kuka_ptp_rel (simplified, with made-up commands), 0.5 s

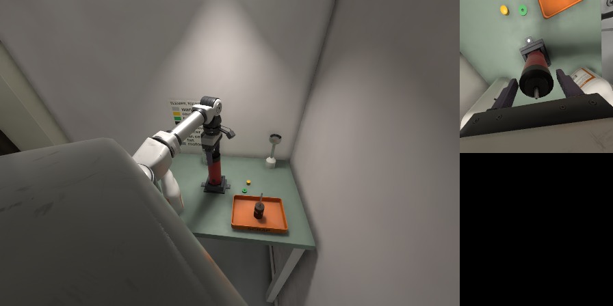R joints -96 103 84 75 79 100 80, 557 504 1079, -1 1 -100, -86 -50 0, 78. Torso joints 671. Base. Head 46 35. Camera 231 63 1479, 57 59 -57, 72 -69 0

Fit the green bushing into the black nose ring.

PTP_REL {A1 1.58, A2 3.58, A3 -2.14, A4 -4.29, A5 -2.20, A6 3.87, A7 2.58}
